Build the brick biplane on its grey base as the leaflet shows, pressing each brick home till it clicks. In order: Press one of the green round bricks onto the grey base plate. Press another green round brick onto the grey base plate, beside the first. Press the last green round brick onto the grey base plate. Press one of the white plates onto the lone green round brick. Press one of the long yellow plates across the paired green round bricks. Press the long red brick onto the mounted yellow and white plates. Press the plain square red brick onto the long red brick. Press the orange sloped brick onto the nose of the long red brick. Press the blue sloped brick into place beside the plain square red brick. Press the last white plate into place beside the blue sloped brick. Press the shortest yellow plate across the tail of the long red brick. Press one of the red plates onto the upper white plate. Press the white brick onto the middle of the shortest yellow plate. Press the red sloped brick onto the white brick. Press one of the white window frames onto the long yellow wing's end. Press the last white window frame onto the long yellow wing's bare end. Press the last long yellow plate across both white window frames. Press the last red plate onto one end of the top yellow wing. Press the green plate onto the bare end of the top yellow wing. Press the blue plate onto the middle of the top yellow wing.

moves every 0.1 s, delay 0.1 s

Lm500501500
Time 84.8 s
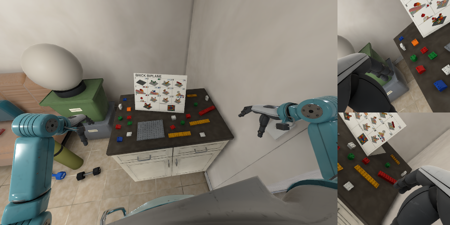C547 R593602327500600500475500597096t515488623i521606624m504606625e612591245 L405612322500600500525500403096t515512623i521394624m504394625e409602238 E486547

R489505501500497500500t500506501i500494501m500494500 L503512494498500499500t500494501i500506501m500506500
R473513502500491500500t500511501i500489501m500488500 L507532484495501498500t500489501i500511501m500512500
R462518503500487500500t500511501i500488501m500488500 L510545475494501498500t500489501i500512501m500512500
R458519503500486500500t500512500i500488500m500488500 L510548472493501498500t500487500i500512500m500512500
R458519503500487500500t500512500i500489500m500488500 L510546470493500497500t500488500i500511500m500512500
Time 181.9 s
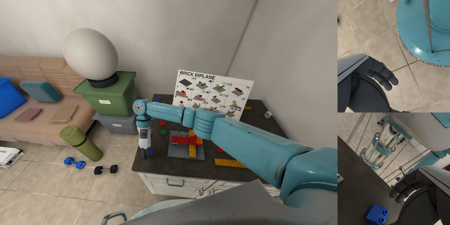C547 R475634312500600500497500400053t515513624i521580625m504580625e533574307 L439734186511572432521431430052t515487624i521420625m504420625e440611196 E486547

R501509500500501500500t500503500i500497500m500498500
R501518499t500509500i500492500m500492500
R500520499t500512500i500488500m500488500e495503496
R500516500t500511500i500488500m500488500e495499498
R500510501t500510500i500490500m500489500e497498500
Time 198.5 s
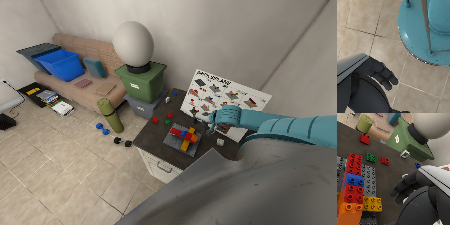C549 R541629337500600500452500587055t515507625i520588627m504567619e617564283 L457734169534572440544431442052t515487624i521420625m504420625e455611178 E466549

Rt500484498i496514497m502483466
Rm501495481
Rm500498492
Rm500500495
Rt500503501i500499501m500501496
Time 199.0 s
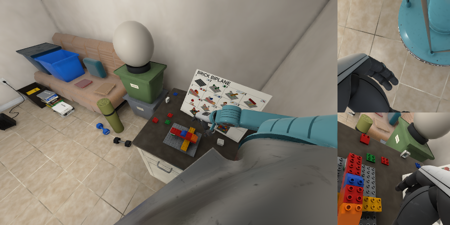C549 R541629337500600500452500587070t515488623i515603625m506542578e617564283 L457734169534572440544431442052t515487624i521420625m504420625e455611178 E466549

R506495492500498500500t500510502i500493501m500501497e504499485
R516488480500494500500t500515501i500488501e509495462
R525488467500491500500i500487497e510492440
R532494459500490500500t500509496i500489492e502498419
R535499456500490499500t500508490i500489485e485511405
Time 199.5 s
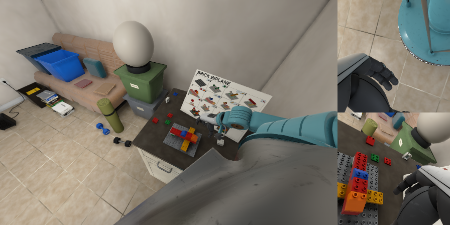C549 R547625329500600500445500584051t515502625i515591625m506543575e620562269 L457734169534572440544431442052t515487624i521420625m504420625e454611179 E466549

R536500456500490499500t501512483i501490485e467518402
R535500455500489500500i500497492e455515412
R534501455500489500500t500504491i500497495e450511428
R534501455499489500500t499499500i500501500e452507444
R535501455499489500500t500506500i501493497m500500498e456503457
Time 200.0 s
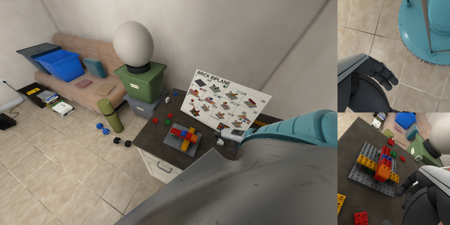C549 R568625304500600501430499571031t516515608i516578608m506543575e598569217 L457734169534572440544431442052t515487624i521420625m504420625e454611179 E466549

R535501455499489500500t500503498i500499499m500500499e462500468
R534502455499489499500t501507498i501495499m500500499e469498476
R534507456499489499500t501512496i502490497m500500497e477498484
R534514457499489500500t500499499i500501500m500500501e484500490
R531524461499489500500t500496500i499504501
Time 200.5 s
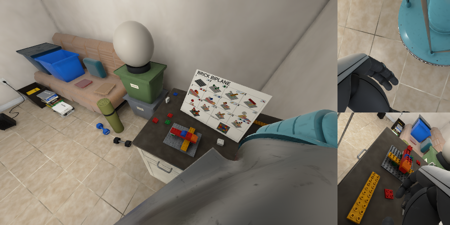C549 R586626281500600501417500556017t516524606i517569606m506543572e582568204 L457734169534572440544431442052t515487624i521420625m504420625e454611179 E466549

R527535466499489500500
R520542474499489500500e509502506
R512544484499490500500e516501510
R506533492499493499500e514500509
R503516497
